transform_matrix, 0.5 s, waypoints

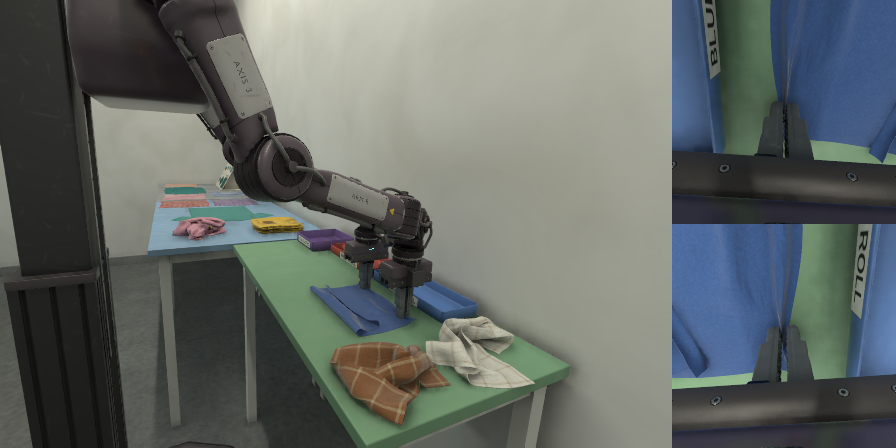R 522 -142 13, 0 0 -100, 100 -1 0, 5. L 527 33 13, 1 0 -100, -100 1 -1, 2. Base. Camera 58 -721 365, 43 88 -21, 90 -44 3
right matrix: 0.009 1.000 0.001 0.522 1.000 -0.009 0.005 -0.142 0.005 0.001 -1.000 0.013; gripper: 0.005
left matrix: -0.005 -1.000 0.006 0.527 -1.000 0.005 -0.003 0.033 0.003 -0.006 -1.000 0.013; gripper: 0.002
base: 0.000 0.000 0.000

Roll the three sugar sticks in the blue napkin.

right matrix: 0.008 1.000 0.000 0.518 1.000 -0.008 0.000 -0.143 0.000 0.000 -1.000 0.011; gripper: 0.000
left matrix: -0.004 -1.000 -0.002 0.523 -1.000 0.004 0.001 0.033 -0.001 0.002 -1.000 0.011; gripper: 0.000
